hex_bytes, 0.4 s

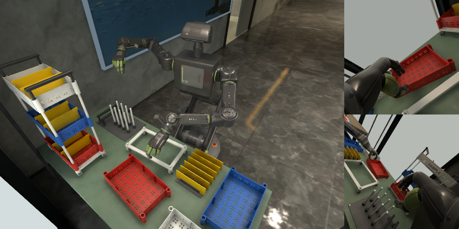R -361 601 1183, -3 92 -39, -7 -39 -92, 34, tips 15 22 124, 23 71 125, 6 72 125, -10 40 66, -21 39 60. L -127 837 658, -19 96 -20, 63 28 73, 34, tips 15 -23 124, 24 -72 125, 7 -71 125, -10 -41 66, -21 -39 59. Base. Camera 1002, -2 64 76, 100 2 0

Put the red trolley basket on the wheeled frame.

7F27F48028047FA7FDA458008008008008008008008008008008008008008008007BD7858A8851809829A4E8008008008008008008008008008008008008008008008008067FF
